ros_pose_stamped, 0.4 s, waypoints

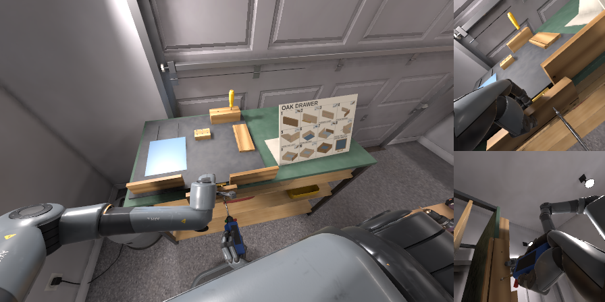R 249 -91 -3, 99 -14 8, 7 82 57, 37, tips 18 20 123, 26 71 125, 6 75 124, -14 67 121. L 428 -66 31, -1 -1 -100, -98 20 1, 11, tips 17 -33 123, 25 -61 124, 6 -61 124, -14 -60 121. Base. Camera 124 -26 635, 62 -22 -75, -33 -94 0
right_pose: {position: {x: 0.2493, y: -0.0913, z: -0.0032}, orientation: {x: 0.250, y: 0.632, z: 0.169, w: 0.714}}
right_gripper: {position: 0.0365}
right_thumb: {thumb_x: 0.0179, thumb_y: 0.0203, thumb_z: 0.1234}
right_index: {index_x: 0.0257, index_y: 0.0712, index_z: 0.1248}
right_middle: {middle_x: 0.0056, middle_y: 0.0754, middle_z: 0.1244}
right_ring: {ring_x: -0.0144, ring_y: 0.0669, ring_z: 0.1214}
left_pose: {position: {x: 0.4277, y: -0.0656, z: 0.0311}, orientation: {x: 0.631, y: -0.775, z: -0.002, w: 0.008}}
left_gripper: {position: 0.0112}
left_thumb: {thumb_x: 0.0170, thumb_y: -0.0334, thumb_z: 0.1231}
left_index: {index_x: 0.0248, index_y: -0.0614, index_z: 0.1241}
left_middle: {middle_x: 0.0056, middle_y: -0.0609, middle_z: 0.1243}
left_ring: {ring_x: -0.0138, ring_y: -0.0601, ring_z: 0.1209}
base: {forward: 0.0000, left: 0.0000, turn_left: 0.000}

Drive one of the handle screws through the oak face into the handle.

right_pose: {position: {x: 0.2602, y: -0.0928, z: -0.0030}, orientation: {x: 0.250, y: 0.632, z: 0.169, w: 0.714}}
right_gripper: {position: 0.0223}
right_thumb: {thumb_x: 0.0219, thumb_y: 0.0633, thumb_z: 0.1054}
right_index: {index_x: 0.0238, index_y: 0.0405, index_z: 0.1137}
right_middle: {middle_x: 0.0056, middle_y: 0.0557, middle_z: 0.1158}
right_ring: {ring_x: -0.0144, ring_y: 0.0657, ring_z: 0.1205}
left_pose: {position: {x: 0.4273, y: -0.0656, z: 0.0319}, orientation: {x: 0.632, y: -0.775, z: -0.002, w: 0.008}}
left_gripper: {position: 0.0000}
left_thumb: {thumb_x: 0.0234, thumb_y: -0.0746, thumb_z: 0.1000}
left_index: {index_x: 0.0228, index_y: -0.0356, index_z: 0.1109}
left_middle: {middle_x: 0.0056, middle_y: -0.0476, middle_z: 0.1178}
left_ring: {ring_x: -0.0148, ring_y: -0.0546, ring_z: 0.1190}
base: {forward: 0.0001, left: 0.0000, turn_left: 0.000}
